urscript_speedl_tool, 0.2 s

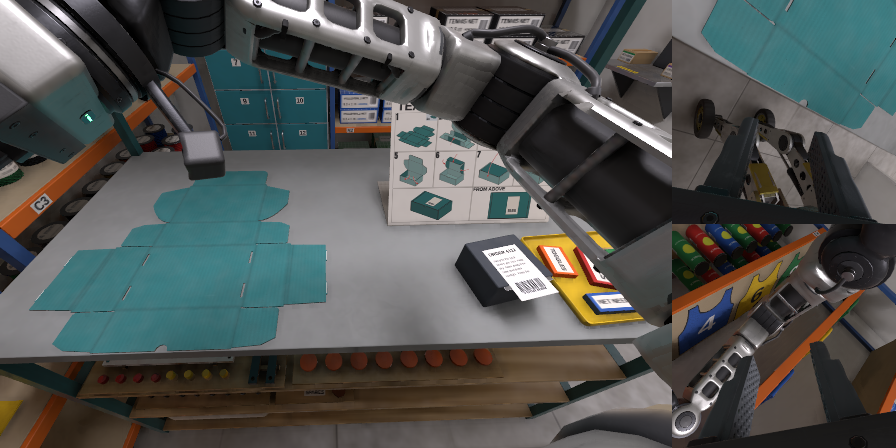R -221 84 80, -57 33 -76, 55 -53 -64, 40. L -466 322 161, 45 87 21, 80 -49 34, 40. Base. Head -15 45. Camera 500, 0 71 71, 100 0 0

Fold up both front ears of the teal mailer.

speedl(in_tool([-0.136, -0.072, 0.008, -0.20, -1.01, 1.82]), a=5) # right
rq_move(163) # right
speedl(in_tool([0.121, -0.158, 0.228, 0.75, 0.17, 0.80]), a=5) # left
rq_move(162) # left
set_base([0.000, 0.000, 0.00])
set_head([0.00, 0.00])
